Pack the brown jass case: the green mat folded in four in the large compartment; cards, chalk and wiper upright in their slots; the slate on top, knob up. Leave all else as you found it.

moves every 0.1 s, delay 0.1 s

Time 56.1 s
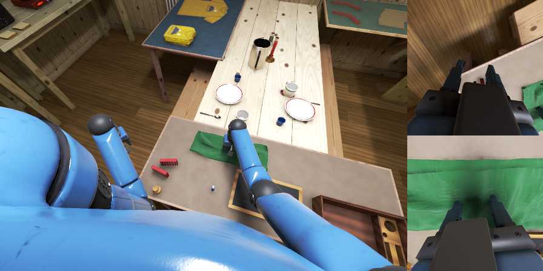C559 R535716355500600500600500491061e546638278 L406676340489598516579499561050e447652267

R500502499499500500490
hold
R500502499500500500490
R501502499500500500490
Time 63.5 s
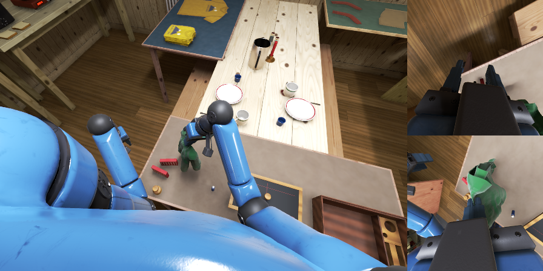C559 R480649330451587505582544537004e537643266 L406676340489598516579499561050e447652267

R490497495500495502500
R497499498500498501500
hold
hold
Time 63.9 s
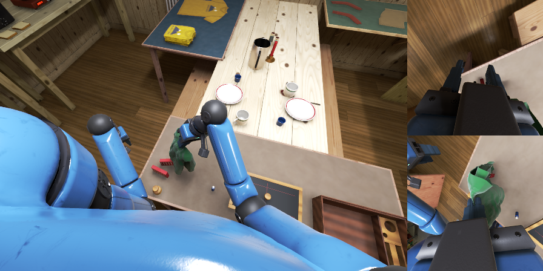C559 R476647328450586503579545542004e535642267 L406676340489598516579499561050e447652267

hold
hold
hold
hold
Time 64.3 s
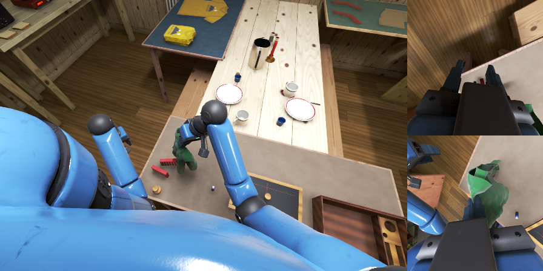C559 R476647328450586503579545542004e535642267 L406676340489598516579499561050e447652267

hold
hold
hold
hold
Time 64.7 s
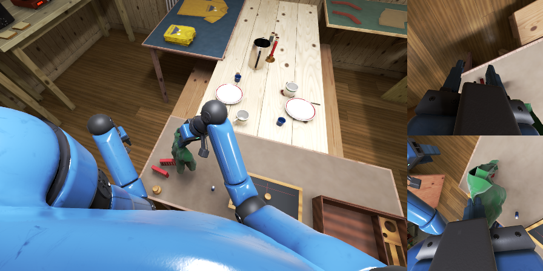C559 R476648328450586503579545542004e535642267 L406676340489598516579499561050e447652267

hold
hold
hold
hold
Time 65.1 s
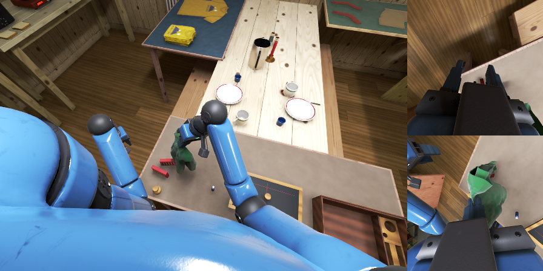C559 R476648328450586503579545542004e535642267 L406676340489598516579499561050e447652267

hold
hold
hold
hold
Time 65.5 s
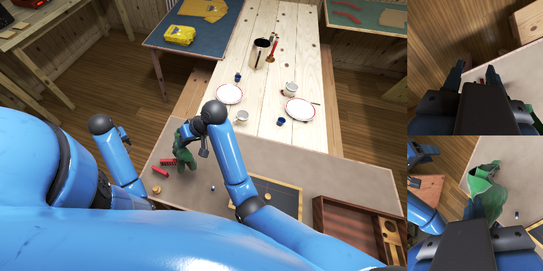C559 R476648328450586503579545542004e535642267 L406676340489598516579499561050e447652267

hold
hold
hold
hold
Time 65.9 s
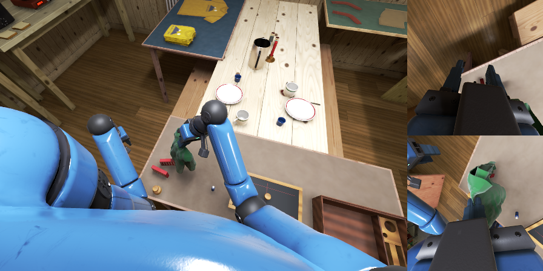C559 R476648328450586503579545542004e535642267 L406676340489598516579499561050e447652267

hold
hold
hold
hold
